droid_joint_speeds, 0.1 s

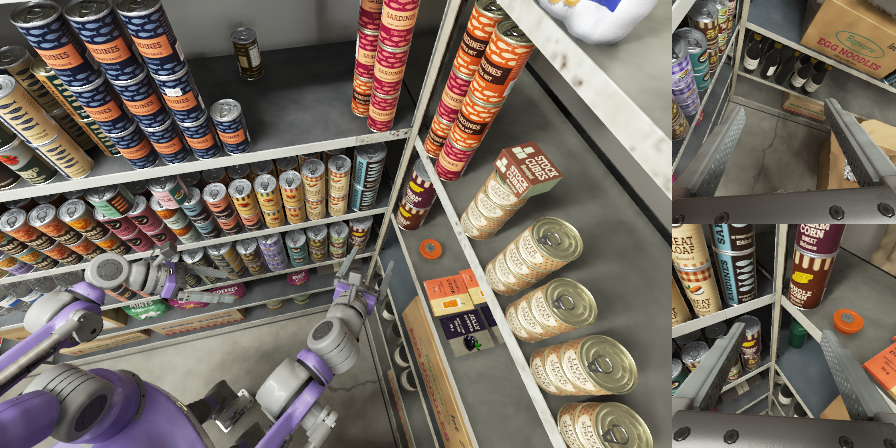R joints -4 4 113 39 24 136, 604 -69 120, 85 32 -41, 36 -93 0, 76. L joints 24 -28 115 52 65 135, 333 152 41, 61 -49 -62, -27 -87 41, 80. Torso joints 315. Camera 332 -203 793, 36 33 -87, 70 -71 2

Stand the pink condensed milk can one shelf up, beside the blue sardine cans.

[-0.26, -0.38, -0.19, 0.22, 0.13, -0.31, 0.05, -0.13, 0.31, 0.67, -0.04, -0.10, 0.09, 0.00, 0.000]
